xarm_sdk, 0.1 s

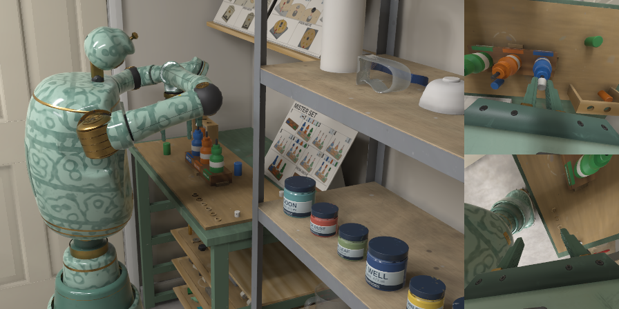R 312 63 234, 1 -2 -100, 100 2 1, 74. L 434 368 183, 0 -1 -100, -5 100 -1, 17. Base. Camera 102 -1835 873, 19 92 -35, 98 -21 0
right.set_servo_cartesian([311.8, 62.8, 233.5, 179.4, 1.3, 91.4])
right.set_gripper_position(574)
left.set_servo_cartesian([433.8, 368.1, 182.9, -179.2, -0.1, -176.9])
left.set_gripper_position(130)
base.move(0.0, 0.0, 0.0)

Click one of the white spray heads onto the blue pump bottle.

right.set_servo_cartesian([312.5, 63.6, 233.4, 179.5, 1.3, 91.4])
left.set_servo_cartesian([433.2, 368.4, 176.6, -179.3, -0.5, -176.9])
left.set_gripper_position(76)
base.move(0.0, -0.1, 0.0)
